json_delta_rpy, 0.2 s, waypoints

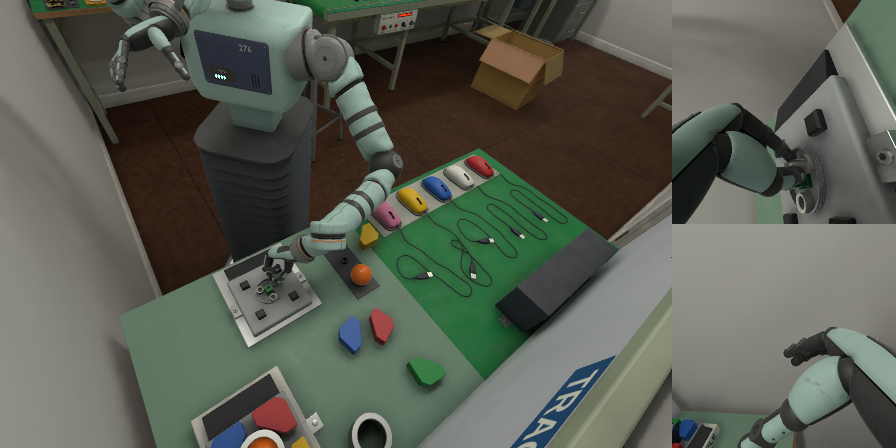R 380 3 460, 68 51 -53, 60 -80 0, 81, tips 13 -10 103, 18 89 104, 3 90 105. L 485 223 53, 46 -13 -88, 24 97 -1, 1, tips 13 -29 104, 14 -49 105, 6 -37 58. Base. Camera 829 383 742, -63 -5 -78, -20 98 9

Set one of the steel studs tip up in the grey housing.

{"right": {"position": {"x": -0.5, "y": 0.5, "z": 0.1}, "rotation": {"roll": 0.3, "pitch": 0.0, "yaw": 0.0}}, "left": {"position": {"x": -0.1, "y": 0.1, "z": 0.2}, "grip": 0.04, "thumb": {"thumb_x": -0.2, "thumb_y": 1.7, "thumb_z": -0.2}, "index": {"index_x": -0.2, "index_y": -1.7, "index_z": 0.0}, "middle": {"middle_x": -0.1, "middle_y": 0.1, "middle_z": -0.2}}, "base": {"forward": 0.1, "left": 0.0, "turn_left": 0.0}}
